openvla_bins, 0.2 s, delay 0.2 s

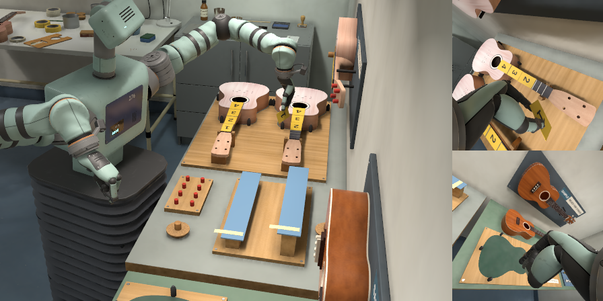R -248 107 1127, -1 87 49, 76 33 -56, 0, tips 17 37 67, 15 39 104, 5 37 62. L 202 -145 1803, -21 98 3, -37 -5 -93, 14, tips 15 -14 105, 14 -44 105, 5 -38 54. Base. Camera 934, 2 -87 -49

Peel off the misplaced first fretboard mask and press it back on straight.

128 128 128 128 128 128 0 128 128 128 128 128 128 128 128 128 116 149 105 86 162 138 45 128 128 128 128 128 128 128 128 128 128 128 128
